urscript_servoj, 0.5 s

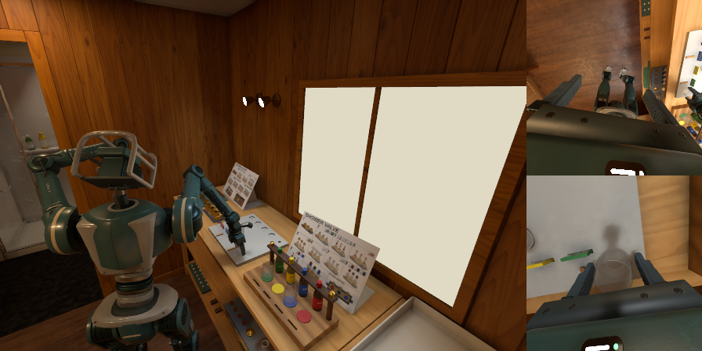R joints 110 -5 136 129 -64 -39 -65, 270 -435 57, 7 -16 -99, -92 -40 0, 70. L joints 136 30 -104 94 -50 98 -118, 400 116 435, 0 0 -100, 0 -100 0, 110. Torso joints 466. Base. Camera -835 -391 893, 93 -15 -34, -16 -99 0
servoj([1.9129, -0.0805, 2.3724, 2.2532, -1.1192, -0.6759, -1.1315]) # right
rq_move(92) # right
servoj([2.3778, 0.5285, -1.8197, 1.6403, -0.8749, 1.7090, -2.0677]) # left
rq_move(0) # left
set_torso([0.466])
set_base([0.000, 0.000, 0.0000])

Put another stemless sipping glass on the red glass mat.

servoj([1.8925, -0.0769, 2.3785, 2.2432, -1.0963, -0.6814, -1.1429]) # right
rq_move(134) # right
set_base([0.000, 0.000, -0.0002])
